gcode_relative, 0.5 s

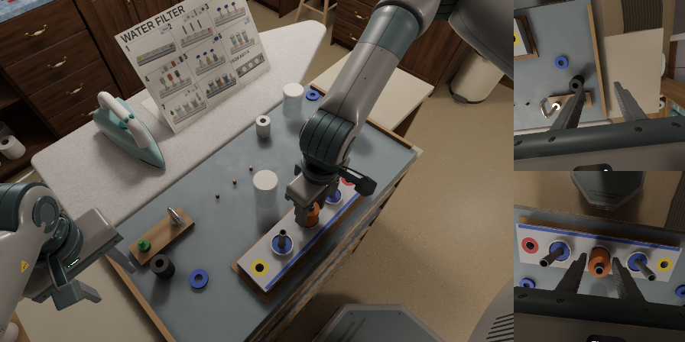R 460 -4 92, 0 0 -100, 0 100 0, 51. L 600 377 176, 0 0 -100, 0 100 0, 58. Base. Camera 304 285 738, 41 -37 -83, -70 -71 -3

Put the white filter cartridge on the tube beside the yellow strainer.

T1 G91 G1 X21.9 Y-11.5 Z59.5
